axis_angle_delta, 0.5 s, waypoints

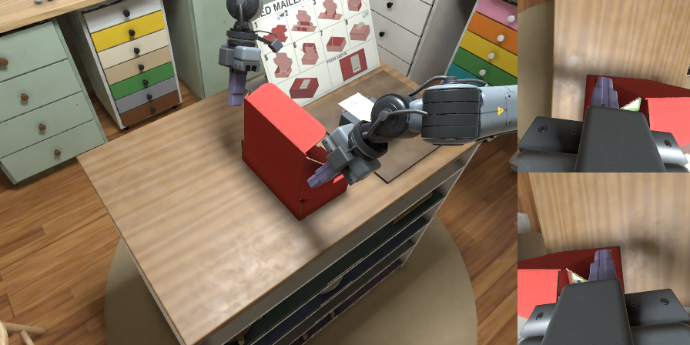R 596 -115 182, 40 34 -85, 4 -94 -35, 0. L 600 174 182, 40 -35 -85, -6 -93 35, 0. Base. Camera 972 489 787, -37 -51 -78, -81 59 0

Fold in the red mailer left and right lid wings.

right position: -0.8 2.4 0.0; rotation: -0.32 -0.91 -0.27 0.1; gripper: 0.0
left position: -0.9 -2.4 0.0; rotation: 0.34 0.14 0.93 0.2; gripper: 0.0
base: 0.0 0.0 0.0
